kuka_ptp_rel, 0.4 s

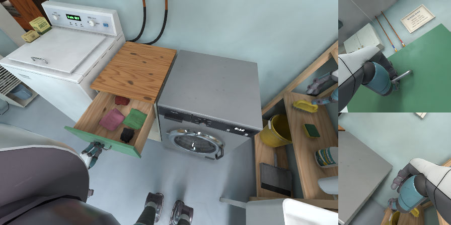R joints 22 61 4 118 57 -68 15, 630 -438 1082, 16 3 -99, 97 18 17, 27, tips 21 34 153, 30 82 154, 6 82 154. L joints -6 70 -69 98 80 95 -26, 243 468 740, 88 0 -48, -48 0 -88, 0, tips 21 -48 153, 30 -62 152, 6 -61 152. Torso joints 532. Base. Head 17 58. Camera 140 21 1493, 50 15 -85, 30 -96 0

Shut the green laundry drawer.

R: PTP_REL {A1 0.04, A2 0.08, A3 0.18, A4 0.11, A5 0.09, A6 -0.04, A7 0.05}
R: GRIP(26.6)
L: PTP_REL {A1 3.87, A2 -0.77, A3 0.40, A4 -1.01, A5 0.58, A6 -1.93, A7 0.30}
L: GRIP(0.2)
L: SET_index({index_x -0.5, index_y 1.2, index_z -0.3})
L: SET_middle({middle_x 0.0, middle_y 1.0, middle_z -0.1})
SET_torso({t1 -0.8})
